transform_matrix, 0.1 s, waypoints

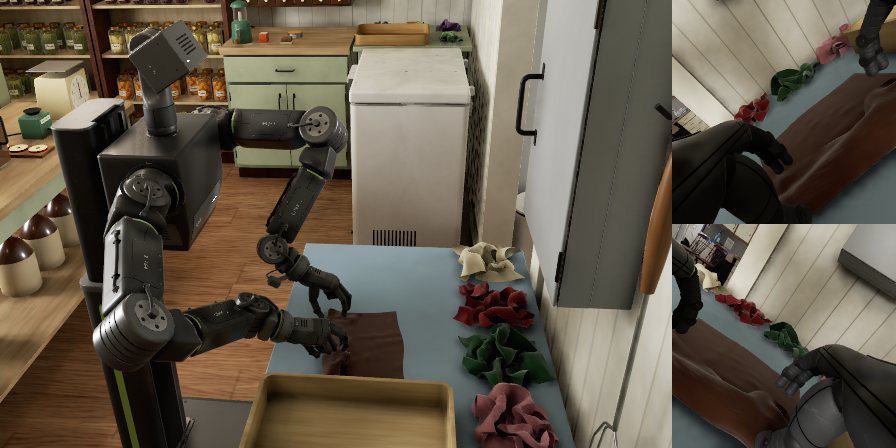R 421 -196 810, 34 22 -91, 92 13 38, 44, tips 13 11 105, 20 67 105, 6 68 105, -8 34 55, -18 33 50. L 408 -49 797, 23 -10 -97, -97 -4 -23, 40, tips 13 -13 105, 20 -66 105, 5 -65 106, -8 -34 56, -18 -33 50. Base. Camera 596 -1253 1675, -13 87 -47, 99 13 -3
right matrix: -0.199 0.918 0.343 0.421 0.967 0.128 0.219 -0.196 0.158 0.375 -0.913 0.810; gripper: 0.044; thumb: 0.013 0.011 0.105; index: 0.020 0.067 0.105; middle: 0.006 0.068 0.105; ring: -0.008 0.034 0.055; little: -0.018 0.033 0.050
left matrix: 0.013 -0.973 0.229 0.408 -0.995 -0.036 -0.095 -0.049 0.101 -0.227 -0.969 0.797; gripper: 0.040; thumb: 0.013 -0.013 0.105; index: 0.020 -0.066 0.105; middle: 0.005 -0.065 0.106; ring: -0.008 -0.034 0.056; little: -0.018 -0.033 0.050
base: 0.000 0.000 0.000

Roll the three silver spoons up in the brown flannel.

right matrix: -0.197 0.919 0.343 0.420 0.968 0.127 0.215 -0.196 0.154 0.374 -0.915 0.802; index: 0.020 0.068 0.105; middle: 0.005 0.068 0.105; little: -0.017 0.033 0.050
left matrix: 0.012 -0.976 0.216 0.406 -0.995 -0.034 -0.096 -0.051 0.101 -0.214 -0.972 0.790; ring: -0.008 -0.034 0.055; little: -0.018 -0.033 0.048
